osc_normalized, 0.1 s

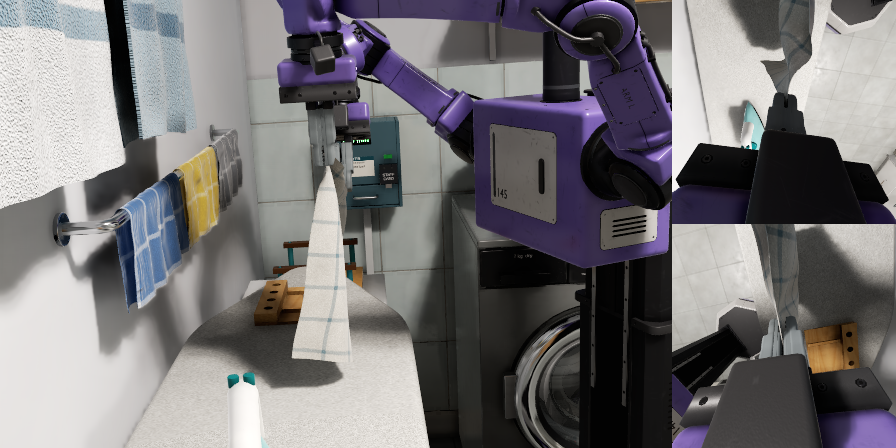R 450 -5 392, 14 33 -93, 92 -39 0, 6. L 537 176 469, -4 -9 -100, -91 41 0, 2. Base. Camera 852 1120 612, -32 -92 -23, -94 34 -7

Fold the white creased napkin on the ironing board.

[-0.018, -0.013, 0.041, -0.060, 0.030, -0.001, 0.89, -0.016, 0.010, -0.015, -0.004, 0.002, 0.009, 1.00, 0.000, 0.000, 0.000]
